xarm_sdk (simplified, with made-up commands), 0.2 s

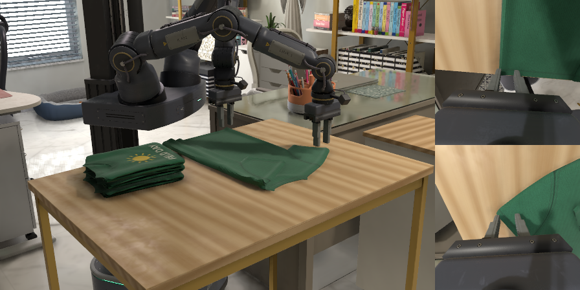R 670 -130 36, 1 0 -100, -50 -87 0, 33. L 317 -28 36, 0 0 -100, -50 -87 0, 28. Base. Camera 958 -1603 531, -37 87 -32, 92 38 -3
right.set_servo_cartesian([670.4, -129.6, 36.3, -179.8, -0.3, -30.0])
right.set_gripper_position(252)
left.set_servo_cartesian([317.3, -27.7, 35.9, 179.9, 0.0, -29.9])
left.set_gripper_position(215)
base.move(0.0, 0.0, 0.0)

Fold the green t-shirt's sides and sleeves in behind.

right.set_servo_cartesian([670.7, -130.3, 30.3, -179.7, 0.0, -30.0])
left.set_servo_cartesian([317.0, -27.6, 30.4, 180.1, -0.1, -29.9])
base.move(-0.1, -0.1, 0.0)
